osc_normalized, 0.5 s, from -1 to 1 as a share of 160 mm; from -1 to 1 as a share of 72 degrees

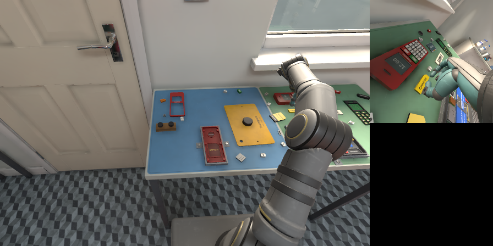R 531 -330 828, 0 0 -100, -2 -100 0, 6, tips 15 26 91, 15 53 92, 6 37 62. Base. Head -3 48. Camera 19 154 1327, 67 -4 -74, -5 -100 0

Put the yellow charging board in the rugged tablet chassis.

[0.009, 0.007, -0.047, 0.000, 0.000, 0.000, 0.15, -0.015, -0.117, 0.021, -0.011, 0.125, 0.020, 0.000, 0.000, 0.000, 0.000, 0.000, 0.000, 0.000, 0.000]
